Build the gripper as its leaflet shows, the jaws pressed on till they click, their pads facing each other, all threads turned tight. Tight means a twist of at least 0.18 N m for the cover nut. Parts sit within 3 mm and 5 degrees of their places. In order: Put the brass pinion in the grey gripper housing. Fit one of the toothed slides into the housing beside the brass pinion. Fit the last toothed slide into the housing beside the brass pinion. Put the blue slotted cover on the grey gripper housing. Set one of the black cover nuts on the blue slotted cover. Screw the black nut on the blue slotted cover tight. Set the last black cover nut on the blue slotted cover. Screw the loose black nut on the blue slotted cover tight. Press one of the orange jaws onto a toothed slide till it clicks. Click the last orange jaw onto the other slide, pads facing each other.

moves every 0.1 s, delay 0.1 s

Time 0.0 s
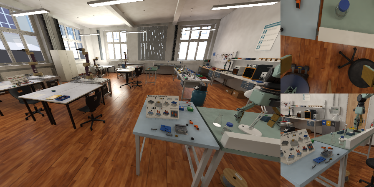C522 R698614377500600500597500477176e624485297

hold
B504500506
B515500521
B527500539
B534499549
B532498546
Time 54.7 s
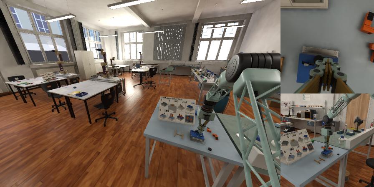C522 R650675425501600500593499463000e610516341

R503501516
R495500503
R489499488
R488499480
R491499484
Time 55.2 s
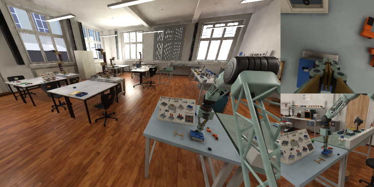C522 R649675426501600500593499463000e610517342

hold
hold
hold
R501500499
R505500501
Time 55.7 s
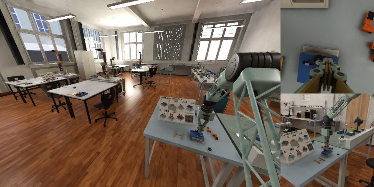C522 R648675424501600500593499462000e609515341

R509500512
R510500522
R503501516
R495500503
R490500487
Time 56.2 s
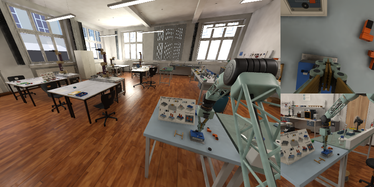C522 R651675430500600499593500463000e611520344

R488500480
R491499484
hold
R497500499
hold
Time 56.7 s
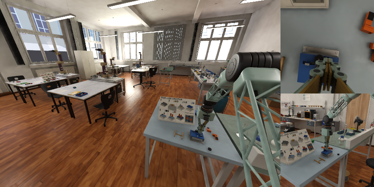C522 R648675424501600500593499463000e609515341

hold
R501500499
R506500501
R510500511
R510501521
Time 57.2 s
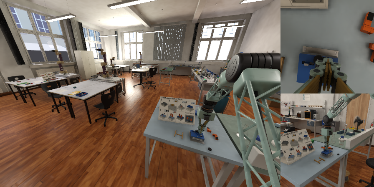C522 R650675426500600500593500463000e611517342

R502502516
R495500503
R490499488
R489500480
R491500484
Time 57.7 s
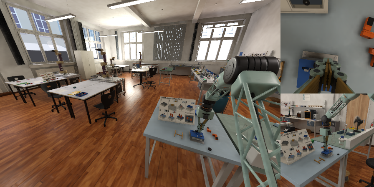C522 R649675427501600500593499463000e610518343

R495499493
hold
hold
R501494501
R504489502
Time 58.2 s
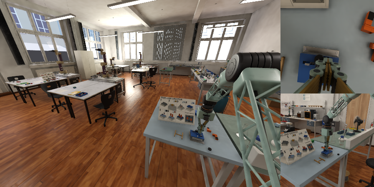C522 R648675424501600500593499462000e610515341

R504489502
hold
hold
hold
hold
hold
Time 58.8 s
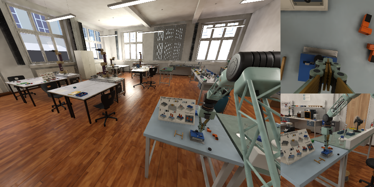C522 R649672425500600500593500463000e610515340

R496500505500500500531
R491499510
R487499513
R488500513
R493503508
R498506503
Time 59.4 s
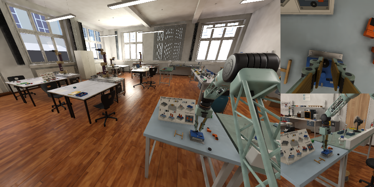C522 R645671429500600500593500463030e607516343

R500506500
R500505500
R500503500
hold
R500500500
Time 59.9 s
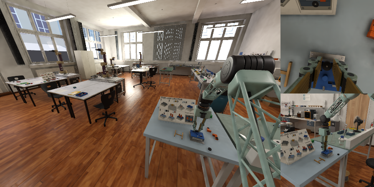C522 R644674430500600500593500463031e607518344

hold
R500500500500500500469
hold
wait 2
R500500500
hold
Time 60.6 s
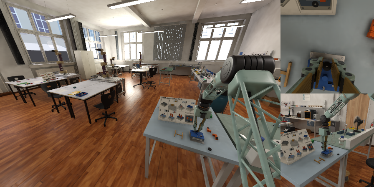C522 R645674430500600500593500463023e607518344

hold
hold
R501500500500512500500
R501500499500523500500
R501500499500527500500
R501500499500527500500
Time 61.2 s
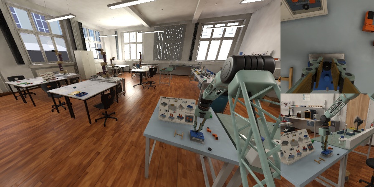C522 R645674430500600500583500445023e607518344

R501500499500525500500
R501500499500522500500
R501500499500515500500
hold
R500500500
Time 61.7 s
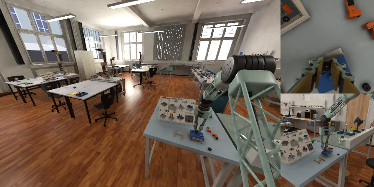C522 R645674430500600500560500420023e608518344

hold
R500500500500502500510
R500500500500502500508
hold
R500500500500501500500
hold
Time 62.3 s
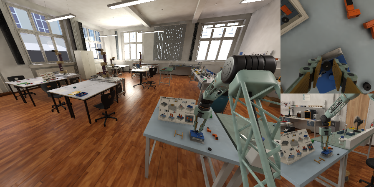C522 R645674430500600500559500419031e608518344

hold
R500492498500499500500
R501485494500496500500
R503480481500488500500
R506483466500480500500
R508488453500473500500
R508494446499468500500
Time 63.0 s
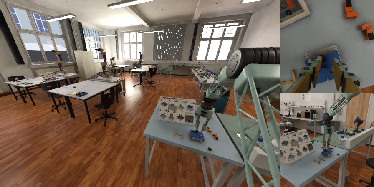C522 R647668422500600500571500430031e608510337

R508500444499466501500
R508501445498467501500
R508504451498471500500
R506510461498476500500
R504521476498486500500
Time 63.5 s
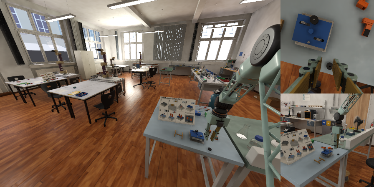C522 R651667394500600502598500481031e611496322

R502529490498495500500
R500526498498499500500
R500515500
R500505501
hold
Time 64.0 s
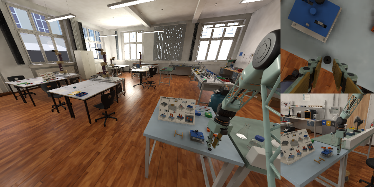C522 R652677388500600500600500494031e615500324

hold
hold
R500509500500500500503
R500516500
R500518500
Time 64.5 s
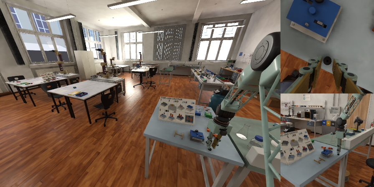C522 R652680388500600500600500494032e615501325

R500513500
R500507500
hold
hold
R500500500
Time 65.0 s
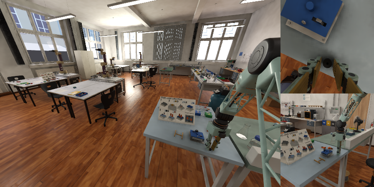C522 R652685388500600500600500494034e617505328

hold
hold
R501501500
hold
hold
hold
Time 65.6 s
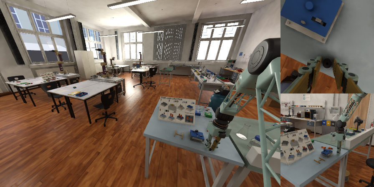C522 R652685388500600500600500494034e617505328

R500499500500500500466
hold
hold
hold
hold
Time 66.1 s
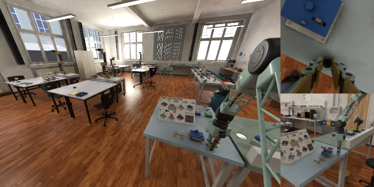C522 R652685388500600500600500494024e617505328

hold
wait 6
R499492500
R499483501500497500500
R497469504500487500500
R496462508499477500500
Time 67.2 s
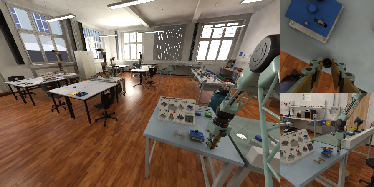C522 R652680388500600501600500498024e616503326

R493459511499468500500
R492466513499463500500
R492480514499460500500
R492493514500459501500
R492500514500459501500
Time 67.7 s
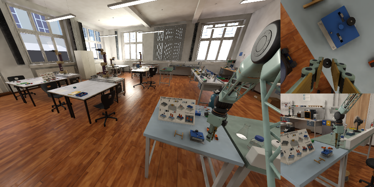C522 R648664394501600500582500558024e609495321

R492500513500460501500
R492500514501460500500
R492501514501460500500
R492501514501460500500
R492500514500460500500
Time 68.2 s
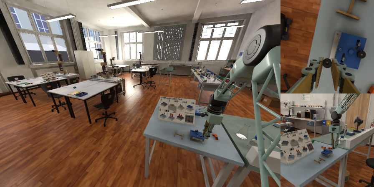C522 R644664401500600500521500598024e606497325

R492500513500460500500
R491500513501460500500
R492500513501460501500
R493499514501461501500
R493500513500463500500
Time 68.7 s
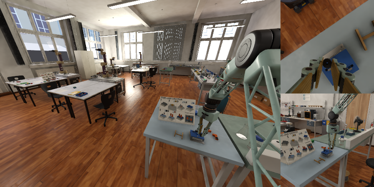C522 R640664408500600500449500586024e604499329

R493501511500468500500
R495503507501478500500
R498506503501490500500
R500509500501497500500
R500510500
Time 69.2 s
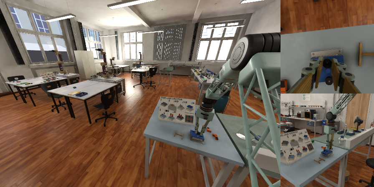C522 R637666412500600500419500559024e602502332

R501507500
R500502500500500500500
R500500500
hold
hold
R500502500
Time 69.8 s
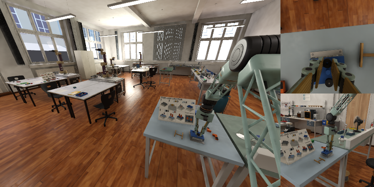C522 R637668412500600500419500558024e603503333

R501504500
R501505500
R500505500
R500506500
R500507500
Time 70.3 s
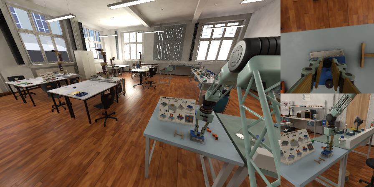C522 R637671413500600500419500558023e603504334

R500508500
R500506500
hold
hold
R499501500500517500500
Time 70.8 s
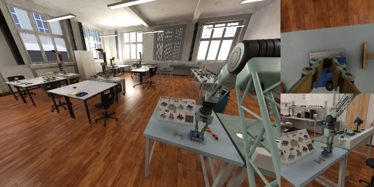C522 R637673412500600500419500558023e604505335

R500501500500534500500
R500501500500542500500
R500501500500543501500
R500501500500543500500
R500501500500543500500
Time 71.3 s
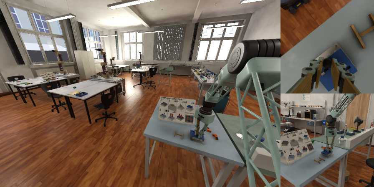C522 R638673412500600500469500595023e604506335

R500502500499544501500
R500502500499543502500
R500502500500542500500
R500502500500543499500
R500502500500543500500
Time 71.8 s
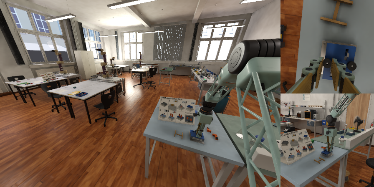C522 R638673412500600500552500585023e604505335

R500502500500542501500
R500502500500542500500
R500502499500542500500
R500502500499542501500
R500502499500542501500
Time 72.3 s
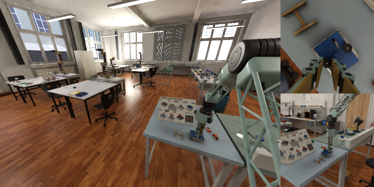C522 R638673412500600500595500532023e604505335

R500502499500541500500
R500502499500541500500
R500501499500541501500
R500501499500541501500
R500500499500541500500
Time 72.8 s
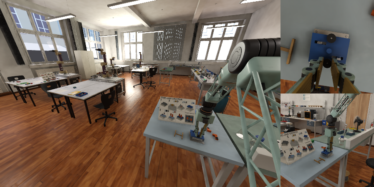C522 R637673412500600501591500458023e604505335

R499500499500541500500
R499499499500540501500
R500499499499535501500
R500499499500521501500
hold
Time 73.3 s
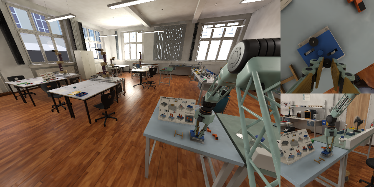C522 R637673412501600500543500410023e604505335

hold
R499499499499499500510
R499499499500499500508
hold
R500499499
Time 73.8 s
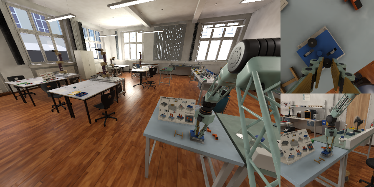C522 R637673412500600501541501409031e603505335

hold
R500497500499500500500
R500493500
R500494500
hold
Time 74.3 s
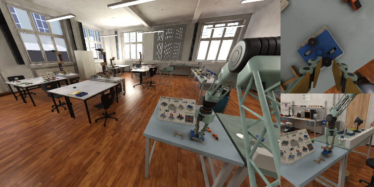C522 R637671412500600500541500409031e603504334

R500500500
hold
R500500500500500500469
R503501498500490500500
R508501495500476500500
R511500493500468500500
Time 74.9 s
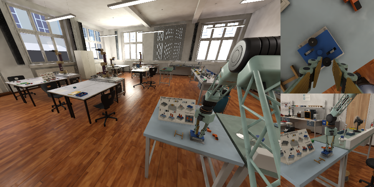C522 R638671412501600500546500411031e603504334

R512501492500466501500
R511501492500466500500
R511501492500466500500
R505505497500476500500
R498511502
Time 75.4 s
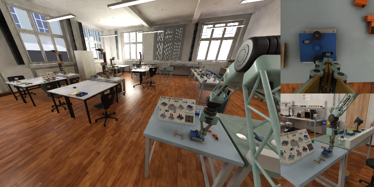C522 R643671408500600500589500454000e607503332

R491511499499498499500
R488504490
R484499491
R478499499
R475500508
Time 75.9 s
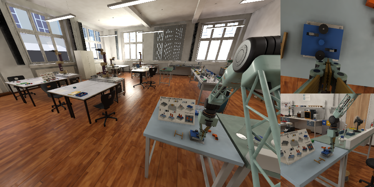C522 R639675405501600500593499463000e605503333

R476500513
R487500517
R499499522501500501500
R507499522
R508499519
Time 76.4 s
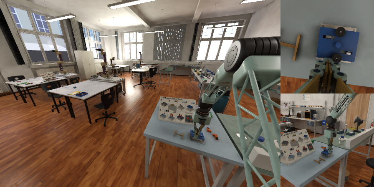C522 R631674411501600499593499463000e600505336

R506495510
R504490498
R518489483
R538494472
R534505478
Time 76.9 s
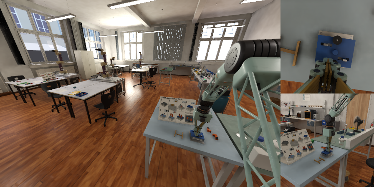C522 R636671413500600500593500463000e603505335

R511512492
R492511498
R487505491
R484499492
R478499500
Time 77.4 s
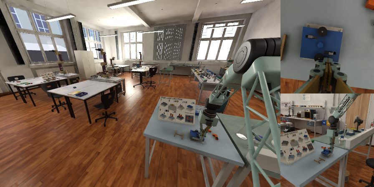C522 R641675406500600500593500462000e607504332

R475500509
R476500513
R486500517
R498500522
R506500524
